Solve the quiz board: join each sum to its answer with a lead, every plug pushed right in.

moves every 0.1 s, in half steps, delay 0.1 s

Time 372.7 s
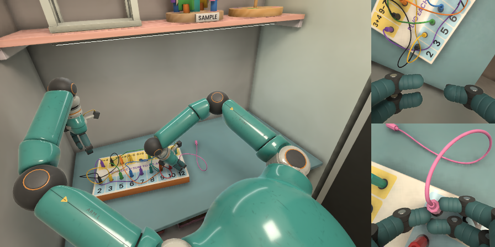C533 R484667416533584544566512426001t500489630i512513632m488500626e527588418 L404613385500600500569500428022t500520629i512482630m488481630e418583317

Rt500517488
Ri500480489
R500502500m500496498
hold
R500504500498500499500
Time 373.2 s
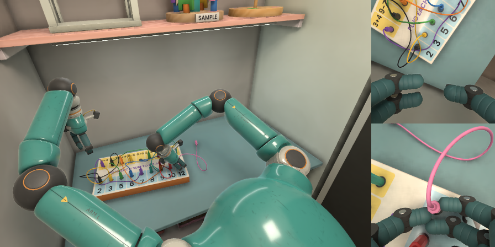C533 R484667416531586540566511426000t500489630i512514633m488499626e530587420 L404613385500600500569500428022t500520629i512482630m488481630e418584317

R500504500498500496500
R497508500497500495500
R497516500
R500520500
R500520500
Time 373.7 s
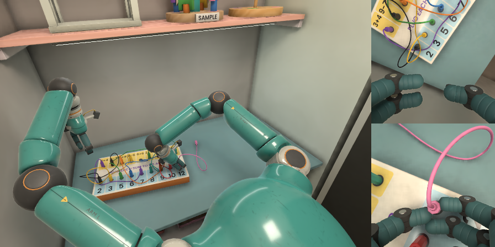C533 R484668416534586539566508425000t500490630i512514632m488499626e529589420 L404613384500600500569500428022t500520629i512482630m488481630e418583317

R500522500
hold
R500512500t500510494i500488494m500498498
R498506499t500501500i500498500m500499500
R498502499t500498500i500501500m500501500
R500496500t500497500i500502500m500503500
R500486500t500496500i500503500m500504500
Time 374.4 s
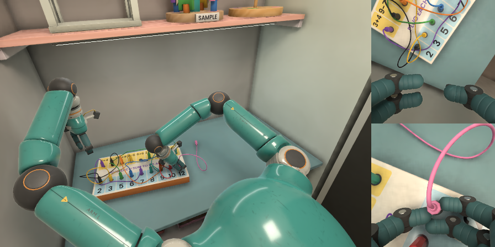C533 R484669416533586539566508425001t500489630i512515633m488499626e529590420 L404614384500600500569500428022t500520629i512482630m488481630e418584317

R500476500t500493500i500506499m500512502
R501474498512498497500t500487500i500513498m500520503
R507480495532498492500t500486500i500512498m500518503
R510484490547498489500i500507499m500517503e454482445
R512484489552498485500m500511502e446488436
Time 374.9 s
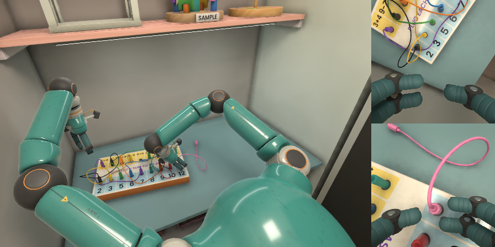C533 R485664415535580548567514427028t500476630i512526631m488517629e527587417 L404613385500600500569500428022t500520629i512482630m488481630e418583317

R509488492543498488500e457496448
R502494497522500495500
R500498500506500499500
Rm500501500
hold
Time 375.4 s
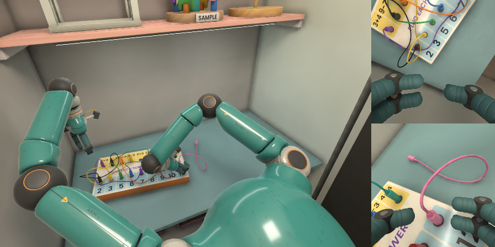C533 R487661415539560570570530435040t500471630i512528631m488527631e518585407 L404613385500600500569500428022t500520629i512482630m488481630e418584317

R498494496
R493478487
R484452469
R475424452
R468406441e493458451
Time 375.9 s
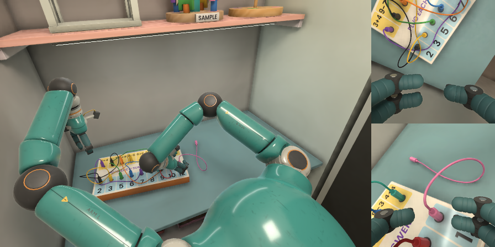C533 R485656411539560570570530435040t500471630i512528631m488528631e518582404 L404613385500600500569500428022t500520629i512482630m488481630e418584317

R466400440e494456444
R477408459504506508500t500505500i500494500m500495500e504458457
R497424498510518526500e526458487
R515442532518528542500m500495500
R523462551520532549500t500503500i500495500m500495500
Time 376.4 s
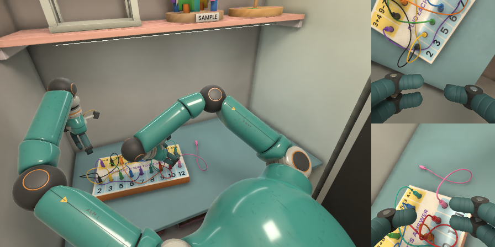C533 R478631401538561570562539432033t500474630i512524631m488525631e519571394 L404614384500600500569500428022t500520629i512482630m488481630e418584317

R525474558522534553500m500496500
R527484562522536553500t500502500
R526490564519536553500t500503500e554478532
R527496565517538552500t500502499i500497499m500497499e555482534
R529500566516538554500t500501500i500499500m500499500e557488535
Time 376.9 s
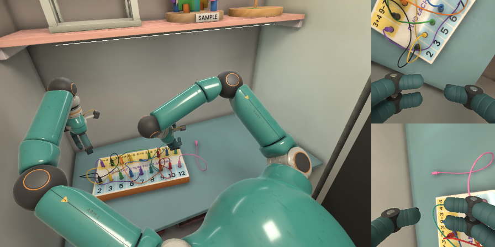C533 R485624417529565570511571430025t500478630i512520631m488520631e534563403 L404613385500600500569500428022t500520629i512482630m488481630e418584317

R528504568516538554500t500502499i500498499m500498499e556498539
R529508569515538552500t500501500i500501500m500501500e555516554
R529514569512538553500e558522556
R529518569512540553500e557528553
R531522568512540553500e556536555
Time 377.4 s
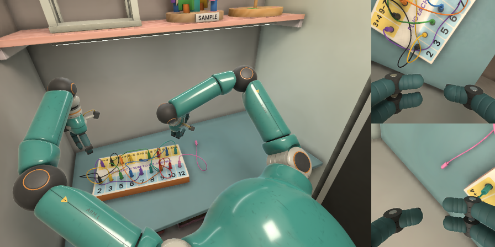C533 R493626435520568570450569447021t500480629i512519631m488519630e550564416 L404613385500600500569500428022t500520629i512482630m488481630e418584317

R529526566510540554500
R528532568509540553500
R529540566507540552500
R527548565506540553500e554550541
R527560562506542553500e552560541
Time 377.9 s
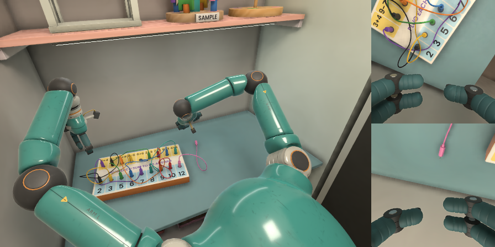C533 R500634454512571569408534480022t500480629i512519631m488519630e565573428 L404613385500600500569500428022t500520629i512482630m488481630e418583317

R527574560505542552500e545556533
R523588554503540551500e537552527
R518600545502534545500e524554524
R514600531502526532500e509550520
R506578515500514516500e497534513
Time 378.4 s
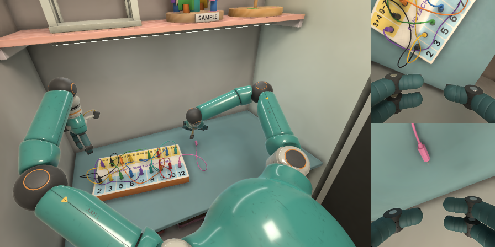C533 R506656469503573568402487517022t500480629i512519631m488519630e576589437 L404613384500600500569500428022t500520629i512482630m488481630e418584317

R500544503
R500518500
hold
hold
R500510500
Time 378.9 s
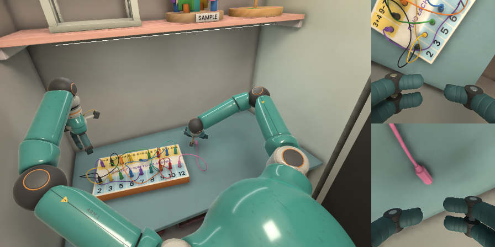C533 R507667471502573568405481523022t500480629i512519631m488519630e575594439 L404613384500600500569500428022t500520629i512482630m488481630e418584317

R500522497500498500500
R500532497
R501538496500498500500
R500534497
R500530497
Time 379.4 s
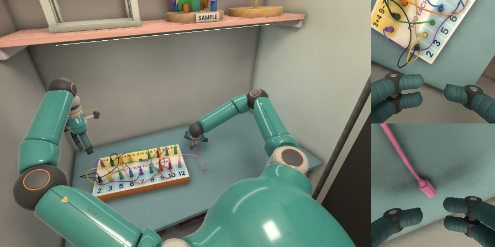C533 R507674470501573568404481522022t500480629i512519631m488519630e573597440 L404613385500600500569500428022t500520629i512482630m488481630e418584317

R500524500
R500520500
R499510502
hold
R500500500
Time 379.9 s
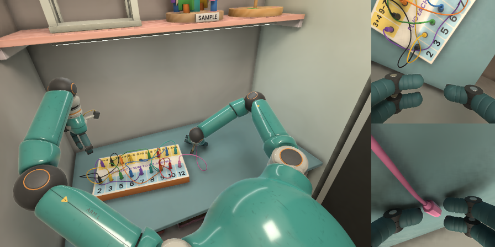C533 R507680470501573568404481522022t500480629i512519631m488519630e572600441 L404613385500600500569500428022t500520629i512482630m488481630e418584317

Rt500504500i500496500m500496500
Rt500505500i500495500
Ri500495500m500496500
Rt500503500i500495500m500496500
Rt500503500i500495500m500496500
Rt500503500m500496500
